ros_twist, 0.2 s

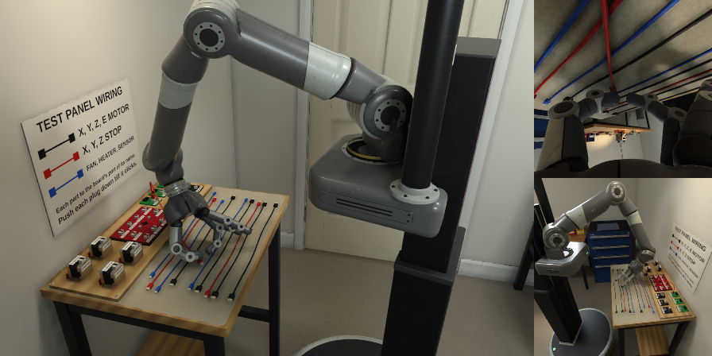R 419 198 18, -50 14 -85, -44 -89 11, 9, tips 0 -17 158, 30 124 157, 0 15 160, -30 124 157. Base. Camera -155 898 694, 43 -78 -45, -88 -48 -1

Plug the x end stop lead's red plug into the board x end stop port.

twist: {linear: {x: 0.010, y: 0.027, z: -0.019}, angular: {x: 0.01, y: 0.00, z: 0.02}}
gripper: {position: 0.009}
thumb: {thumb_x: 0.000, thumb_y: 0.000, thumb_z: 0.000}
index: {index_x: 0.000, index_y: 0.000, index_z: 0.000}
middle: {middle_x: 0.000, middle_y: 0.000, middle_z: 0.000}
ring: {ring_x: 0.000, ring_y: 0.000, ring_z: 0.000}
cmd_vel: {linear: {x: 0.000, y: 0.000}, angular: {z: 0.00}}
